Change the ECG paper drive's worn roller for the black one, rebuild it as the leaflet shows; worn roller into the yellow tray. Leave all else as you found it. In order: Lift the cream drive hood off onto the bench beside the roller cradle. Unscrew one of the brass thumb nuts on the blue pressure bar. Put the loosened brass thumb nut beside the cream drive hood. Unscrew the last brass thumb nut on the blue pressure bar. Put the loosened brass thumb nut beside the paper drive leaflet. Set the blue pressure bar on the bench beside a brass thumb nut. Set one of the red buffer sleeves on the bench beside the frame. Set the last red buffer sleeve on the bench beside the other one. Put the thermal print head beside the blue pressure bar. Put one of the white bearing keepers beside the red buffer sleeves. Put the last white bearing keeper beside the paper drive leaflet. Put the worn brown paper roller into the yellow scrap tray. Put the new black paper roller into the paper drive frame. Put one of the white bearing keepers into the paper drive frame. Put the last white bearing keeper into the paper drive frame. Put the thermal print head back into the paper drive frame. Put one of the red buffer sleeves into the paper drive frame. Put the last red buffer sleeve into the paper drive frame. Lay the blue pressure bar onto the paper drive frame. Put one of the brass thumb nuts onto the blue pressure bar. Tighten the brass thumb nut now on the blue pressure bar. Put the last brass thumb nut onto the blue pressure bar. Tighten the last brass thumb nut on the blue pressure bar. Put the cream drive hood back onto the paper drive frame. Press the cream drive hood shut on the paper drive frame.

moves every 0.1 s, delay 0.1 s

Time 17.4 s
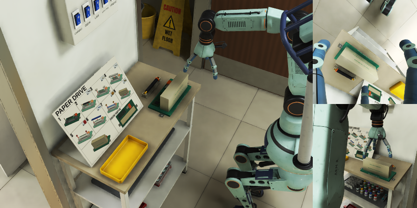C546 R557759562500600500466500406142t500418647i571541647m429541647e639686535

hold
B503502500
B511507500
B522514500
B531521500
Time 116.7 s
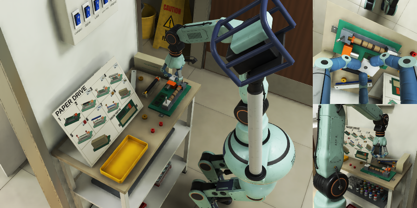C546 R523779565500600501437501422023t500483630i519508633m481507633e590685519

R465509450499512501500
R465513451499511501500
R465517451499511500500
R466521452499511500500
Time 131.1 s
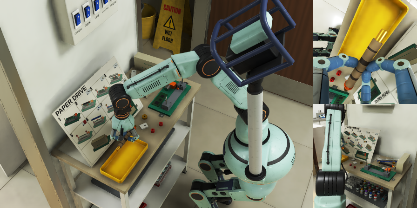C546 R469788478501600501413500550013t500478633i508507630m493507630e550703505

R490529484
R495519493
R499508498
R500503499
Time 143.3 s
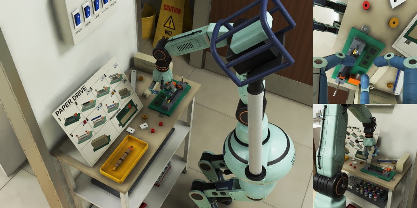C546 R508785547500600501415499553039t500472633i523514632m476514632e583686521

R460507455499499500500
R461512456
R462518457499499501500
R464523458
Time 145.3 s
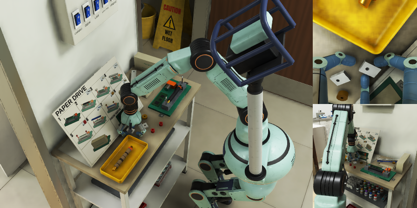C546 R475813510501600500413500550039t500472633i523514632m476514632e548704516

R500500500t500507500i496497501m505497501
Rt500513500i491494501m510494501
Rt500512500i490494500m510494500
Rt500509500i498498500m503498500
Rt500496499i497499497m503499497
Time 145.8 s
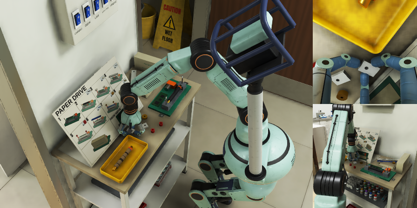C546 R475813510500600500413500550024t500483633i519510634m481510634e548704516

Rt500497497i493497495m507497495
Rt500500497i490496494m510495494
Rt500503497i489496494m511496494
hold
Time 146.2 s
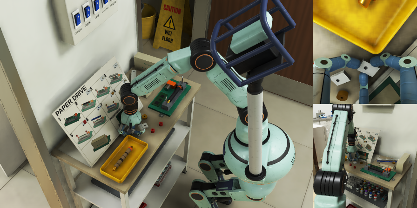C546 R475813510500600500413500550024t500482631i519508633m481508633e548704516

Rt500502499
R500499500
R500492500
R501482501500502501500
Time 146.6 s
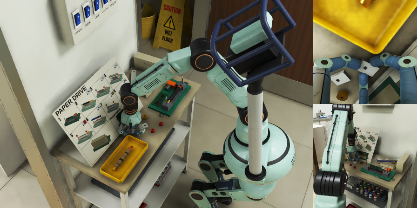C546 R475813510500600500413500550023t500483630i519508633m481508633e548704516

R506469506500508501500
R513460512500515500500
R523458521500526499500
R531461528500536499500
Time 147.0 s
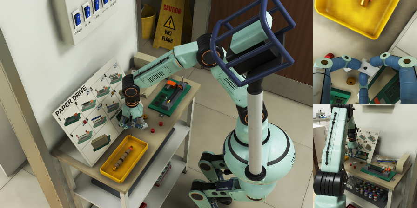C546 R478801512499600500420499560023t500483630i519508633m481508633e555699517

R536467533500542500500
R540473536500545500500
R542481538500547499500t500501500
R542487539500549499500
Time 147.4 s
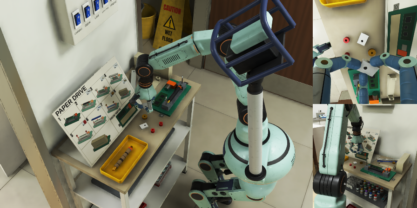C546 R493786526499600500469500595023t500483630i519508633m481508633e574689520

R541496538501548499500
R537504533501543499500
R524511522501528499500
R512514512501515499500
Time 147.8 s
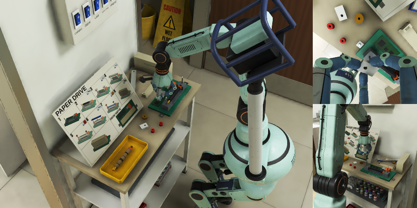C546 R511783542499600500537501593024t500483631i519508633m481508633e588685520

R504510505500506499500i489498494
R502505501
R501502501501500500500
Rm512498494
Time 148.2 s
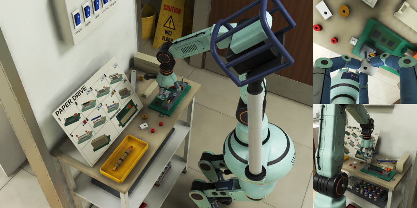C546 R515788545500600500550500587024t500483631i519508633m481508633e588685520

hold
hold
R500501500
R500502500500499500500
R500503500
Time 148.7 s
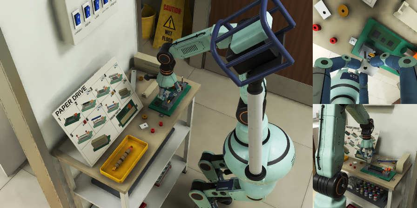C546 R515788545500600501550500587024t500483631i519508633m481508633e588685520

R501505500500499500500
R501507500
R500508500
R500511500
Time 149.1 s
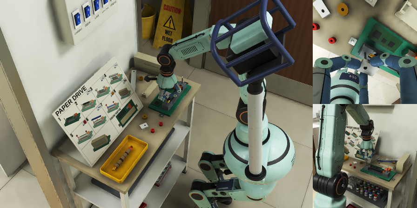C546 R515790545500600501548500587024t500483631i519508633m481508633e587685520

R500512500
R500507500i488498494
hold
hold
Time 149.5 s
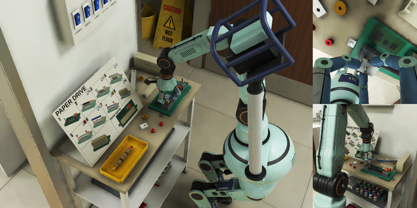C546 R515794545500600501548500587024t500483631i519508633m481508633e585686521

hold
R500508500
R499516500
R499517500
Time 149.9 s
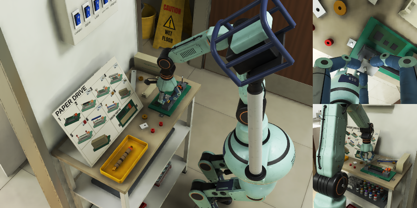C546 R515796545500600501548500587024t500483631i519508633m481508633e584686521

R500515500m512499494
R500511500
R500507500
R500504500
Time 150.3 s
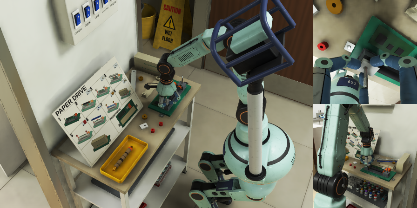C546 R514802545500600501548500587024t500483631i519508633m481508633e580687522

hold
R500500500i488499494
hold
Ri491498496m509498496
Rt500501500i497499499m503499499
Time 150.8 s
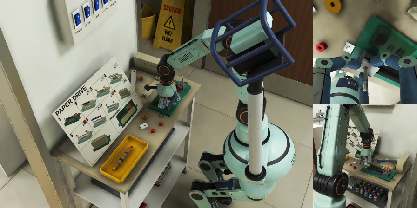C546 R515803545500600501548500587024t500483631i519508633m481508633e580688523

R500499500t500499500i501500500m499501500
Rt500496500i503502500m497502500
R500498500500499500500t500494500i505503500m495503500
R500490500t500492501i505505500m495504500
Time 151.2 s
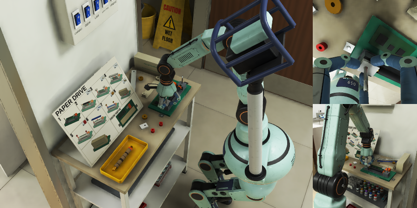C546 R515803545500600501548500588028t500480631i521509633m479509633e580687523

R499479499500497500500i502504500m498504500
R496467495500487500500t500496501
R491460490500474500500t500498501
R487467486500462499500
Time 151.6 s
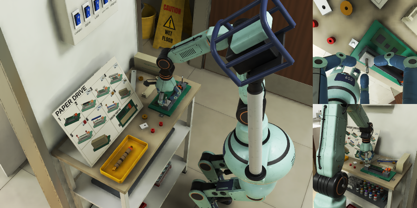C546 R513792544499600501535499594039t500473632i524514633m476513633e584686521

R484479484499453499500
R483489482499450499500
R483496481500449500500
R483502482500449500500
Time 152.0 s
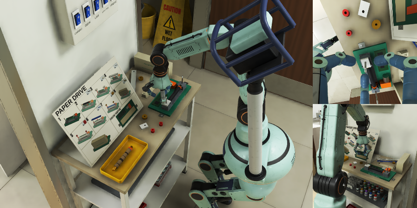C546 R506783536500600501466499594039t500473632i524514633m476514633e585686520

R483505483499450500500
R483509482499449500500
R484512482500450500500
R484517482500450500500
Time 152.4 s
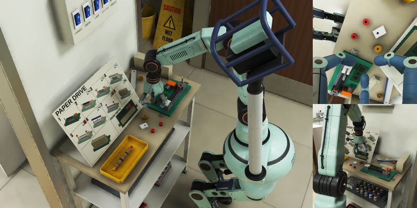C546 R499786529500600501410500543039t500473633i524514633m476514633e579688520

R484521482499450500500
R484528484499452500500
R486533485500457500500
R491530490500472501500
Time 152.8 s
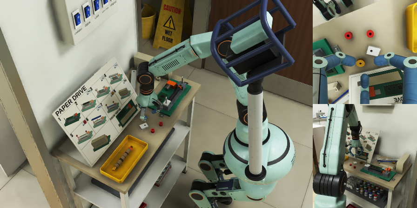C546 R492797521501600500404501471039t500473633i524514633m476514633e569691520

R496523495499486501500
R499512499
R500504500500499500500
hold
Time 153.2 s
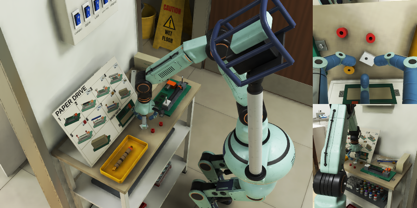C546 R490805519500600500412500453039t500473633i524514633m476514633e563695519

hold
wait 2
R501511501
R502521501500501500500
R501520500
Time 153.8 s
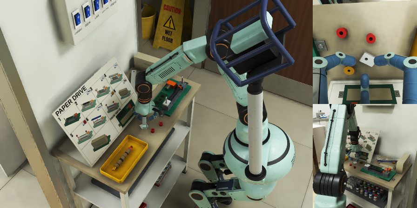C546 R490807519500600500412500453039t500473633i524514633m476514633e562695519

R500513500
R500507500
hold
hold
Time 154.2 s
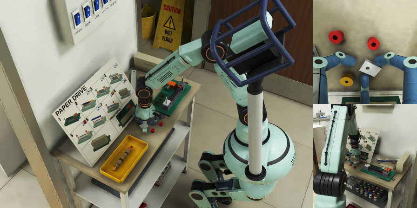C546 R490813519500600500411500453039t500473633i524514633m476514633e559697520

Rt500506500i494497500m506497500
Rt500512500i489494500m511494500
Rt500511500i489494500m511494500
Rt500509500i500500499m500500499
Rt500497500i496499498m504499498
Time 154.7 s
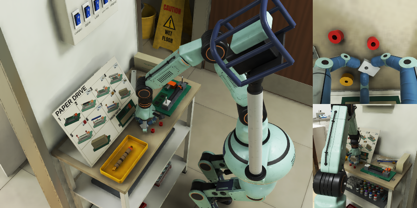C546 R490813519500600500411500454024t500483633i519510635m481510635e559697520

Rt500497498i493497495m507497495
Rt500499497i490495494m510495494
Rt500503497i488495493m512495493
Rm512496494
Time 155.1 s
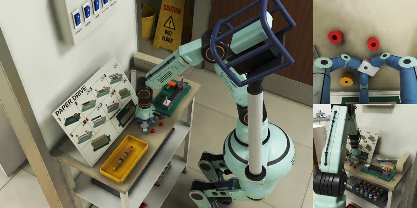C546 R490813519500600500411500453024t500482631i519508633m481508633e559697520

Rt500502499i488497494
R500499500m512497494
R500492500
R501483501
